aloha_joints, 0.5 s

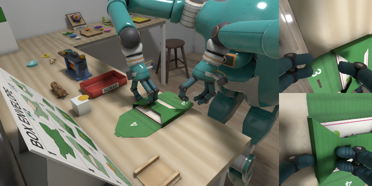R joints 123 79 -97 121 103 -55 -26, 455 -147 14, 3 30 -95, 2 95 30, 33, tips 0 -26 130, 12 24 130, -12 24 130. L joints 127 44 -85 137 -109 80 107, 367 -11 36, 35 -16 -92, 88 -27 39, 37, tips 0 28 130, 12 -27 131, -12 -26 131. Torso joints 350. Base. Camera 844 329 436, -52 -68 -53, -77 64 -7
[2.214, 0.762, -1.491, 2.399, -1.910, 1.402, 1.874, 0.29, 0.000, 0.028, 0.130, 0.012, -0.027, 0.131, -0.012, -0.026, 0.131, 2.146, 1.387, -1.701, 2.119, 1.797, -0.969, -0.449, 0.26, 0.000, -0.026, 0.130, 0.012, 0.024, 0.130, -0.012, 0.024, 0.130, 0.350, 0.000, 0.000, 0.000]

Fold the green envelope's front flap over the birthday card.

[2.226, 0.427, -1.515, 2.267, -1.829, 1.682, 2.715, 0.29, 0.000, 0.028, 0.130, 0.012, -0.027, 0.131, -0.012, -0.026, 0.131, 2.142, 1.378, -1.708, 2.118, 1.785, -0.969, -0.440, 0.28, 0.000, -0.026, 0.130, 0.012, 0.026, 0.133, -0.012, 0.026, 0.132, 0.350, 0.000, 0.000, 0.000]
